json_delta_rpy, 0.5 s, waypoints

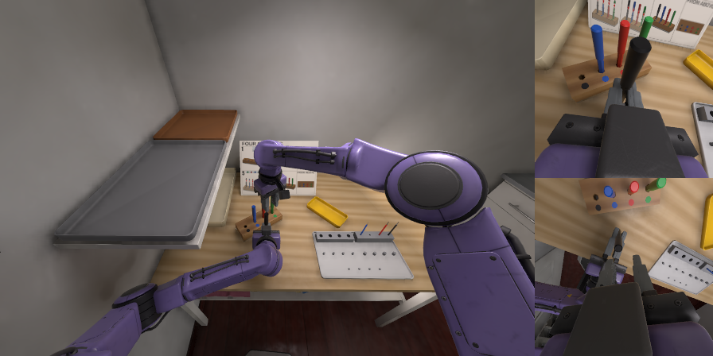R 547 26 1014, 0 0 -100, 64 -77 1, 30. L 550 40 872, 86 7 -50, 7 -100 -1, 11. Base. Camera 134 7 1492, 76 5 -65, 7 -100 0

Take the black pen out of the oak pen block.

{"right": {"position": {"x": -1.3, "y": -17.6, "z": -21.7}, "rotation": {"roll": 0.0, "pitch": 0.2, "yaw": -0.7}}, "left": {"position": {"x": -4.6, "y": -36.8, "z": -0.5}, "rotation": {"roll": -0.6, "pitch": -0.2, "yaw": -18.3}, "grip": 0.00}, "base": {"forward": 0.1, "left": 0.0, "turn_left": 0.0}}
